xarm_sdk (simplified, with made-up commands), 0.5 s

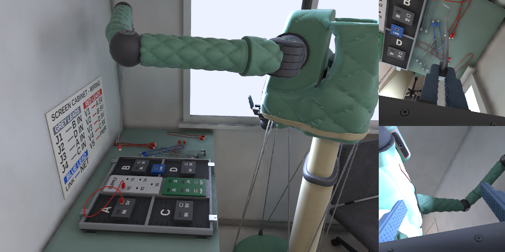R 245 -189 1178, 20 47 86, 98 -15 -14, 110. L 820 193 1414, -8 -5 -100, 56 -83 0, 11. Base. Camera -108 1272 1664, 44 -80 -41, -88 -48 1
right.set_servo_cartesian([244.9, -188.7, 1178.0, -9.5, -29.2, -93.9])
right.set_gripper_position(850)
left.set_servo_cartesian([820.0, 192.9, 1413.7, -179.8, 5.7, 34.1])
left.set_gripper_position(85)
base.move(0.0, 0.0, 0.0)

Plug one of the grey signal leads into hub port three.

right.set_servo_cartesian([244.4, -189.0, 1178.1, -9.5, -29.2, -93.9])
left.set_servo_cartesian([818.6, 191.0, 1414.7, -179.8, 5.6, 34.1])
left.set_gripper_position(0)
